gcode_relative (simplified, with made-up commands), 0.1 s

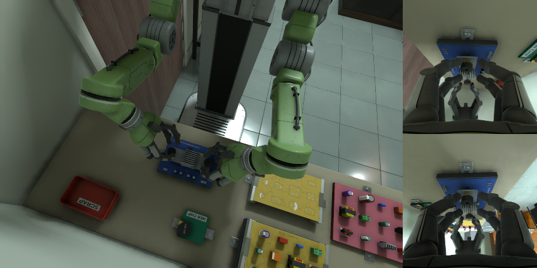R 512 -59 68, 0 55 -84, -100 0 1, 30, tips 18 -23 147, 18 23 146, -18 22 146, -18 -22 146. L 524 74 67, 0 -55 -84, 100 0 0, 29, tips 18 22 146, 18 -23 147, -18 -22 147, -18 22 146. Base. Camera 706 69 658, -41 -8 -91, -30 95 5

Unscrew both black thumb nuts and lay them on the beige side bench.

T1 G91 G1 X1.3 Y9.5 Z-1.7 A0.0 B0.0 C0.0 S28.9
T2 G91 G1 X-2.3 Y-9.8 Z-1.8 A0.0 B0.0 C0.0 S29.5
